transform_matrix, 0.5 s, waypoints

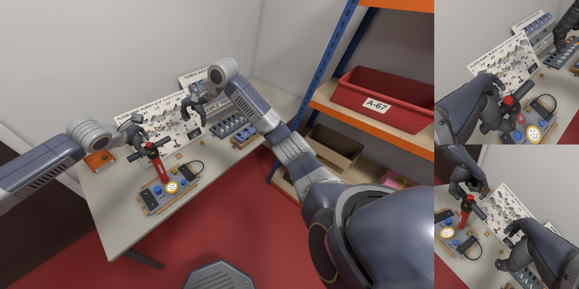R 603 -95 1098, 0 0 -100, 77 63 0, 63, tips 15 8 124, 24 86 126, 6 85 125, -10 41 65, -21 39 59. L 584 97 1040, 1 -34 -94, -100 -4 0, 41, tips 15 -8 117, 15 -86 118, 6 -44 74, -10 -40 66, -21 -39 60. Base. Camera 110 -25 1499, 64 -21 -74, -31 -95 0
right matrix: -0.634 0.773 -0.001 0.603 0.773 0.634 0.000 -0.095 0.001 0.000 -1.000 1.098; gripper: 0.063; thumb: 0.015 0.008 0.124; index: 0.024 0.086 0.126; middle: 0.006 0.085 0.125; ring: -0.010 0.041 0.065; little: -0.021 0.039 0.059
left matrix: 0.034 -0.999 0.013 0.584 -0.939 -0.036 -0.341 0.097 0.341 -0.001 -0.940 1.040; gripper: 0.041; thumb: 0.015 -0.008 0.117; index: 0.015 -0.086 0.118; middle: 0.006 -0.044 0.074; ring: -0.010 -0.040 0.066; little: -0.021 -0.039 0.060
base: 0.000 0.000 0.000

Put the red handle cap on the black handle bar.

right thumb: 0.016 0.007 0.124; index: 0.023 0.086 0.126; middle: 0.006 0.086 0.125; little: -0.021 0.040 0.059
left matrix: 0.034 -0.999 0.013 0.582 -0.939 -0.036 -0.341 0.173 0.341 -0.001 -0.940 1.074; thumb: 0.015 -0.009 0.117; index: 0.015 -0.085 0.119; ring: -0.010 -0.040 0.065; little: -0.021 -0.039 0.059
